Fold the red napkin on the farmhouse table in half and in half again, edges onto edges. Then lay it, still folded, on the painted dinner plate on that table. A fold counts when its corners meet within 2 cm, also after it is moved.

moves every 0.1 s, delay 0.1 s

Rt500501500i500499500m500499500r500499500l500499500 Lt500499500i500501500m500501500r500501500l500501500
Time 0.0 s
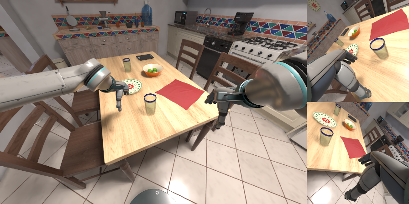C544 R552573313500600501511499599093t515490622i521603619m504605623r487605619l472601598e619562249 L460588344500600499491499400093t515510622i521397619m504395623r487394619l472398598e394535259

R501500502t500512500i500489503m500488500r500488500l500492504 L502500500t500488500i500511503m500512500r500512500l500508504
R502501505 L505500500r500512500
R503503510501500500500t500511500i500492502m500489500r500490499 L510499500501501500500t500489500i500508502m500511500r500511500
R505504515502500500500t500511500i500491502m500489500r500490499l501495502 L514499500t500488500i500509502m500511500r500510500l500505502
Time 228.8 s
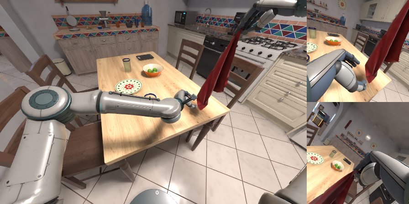C544 R583523370476587544459450576000t515546619i521557622m504554622r487552620l472554607e608558275 L547594349580557521519510402054t515487622i521418623m504418623r487417620l472416606e431552299

hold
hold
hold
hold
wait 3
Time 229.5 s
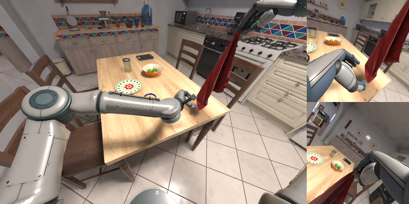C544 R583523370476587544459450576000t515546619i521557622m504554622r487552620l472554607e608558275 L548594349580557521519510402054t515487622i521418623m504418623r487417620l472416606e431552299

hold
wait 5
R499500500500503500500 L500499500500499499500t501499500i500501500m500501500r500503500l500502500
R499500501500506500500 L500498500t501492499i499505500m500503499
R498500501500510500500 L501496500500499499500t500497500i500502500m500502500
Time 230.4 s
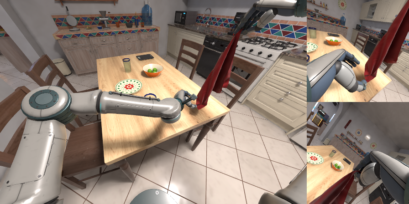C544 R583523370477586545462450577000t515546619i521557622m504554622r487552620l472554607e608558274 L547594349580556522520510403053t515486622i521419623m504418623r487418620l472417606e431552298

R498500502499513500500 L501494501499499498500t500490499i500506500m500504500
R498500502499515500500 L501494501499498498500t500500501i500501500m500501500
R497500503499516500500 L501494501500498498500t500504501i500498500m500499500l501502501
R497500503499517500500 L502493501500498498500
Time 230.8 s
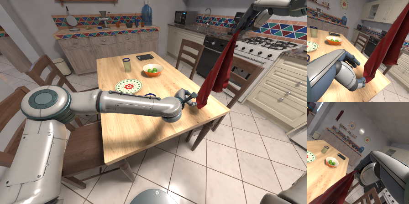C544 R582523371487587547478451584000t515546619i521557622m504554622r487552620l472554607e609557272 L548591350581554523523508403043t515480622i521423623m504421623r487420620l472418606e432551298

R497500503499516500500 L501494501499498497500t500504500m500499500e499502501
R497501503499516500500e496496504 L501494501499498497500l500498500e500503502
R497501503499517500500 L501494501
R497501504499517500500 L502494501500499498500
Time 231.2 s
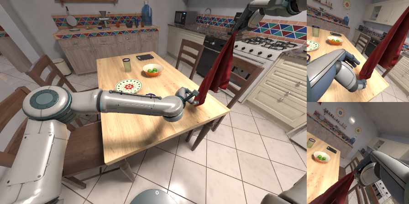C544 R582523373499588548500452588000t515546619i521557622m504555622r487552620l472554607e608555273 L549588350582551525526506404050t515485622i521420623m504420623r487420620l473419607e432552299

R497500503499517500500 L501493500499498497500
R497500503499517500500 L501494500499498497500
R497500504499517500500 L501494501500498498500
R498500504499517500500 L502494501499498498500
